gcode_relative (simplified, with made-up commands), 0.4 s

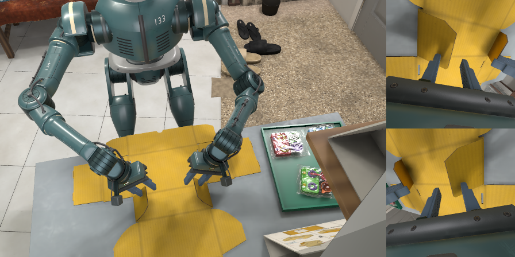R 575 -68 818, 0 45 -89, 1 -89 -45, 40. L 575 83 818, 0 -45 -89, 0 -89 45, 40. Base. Camera 1147 -24 1824, -61 11 -79, 19 98 -1

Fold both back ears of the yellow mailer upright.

T1 G91 G1 X-0.4 Y21.4 Z-25.1 A2.8 B0.0 C0.0 S40.3
T2 G91 G1 X-0.3 Y-21.3 Z-26.0 A-2.7 B0.0 C0.0 S39.7
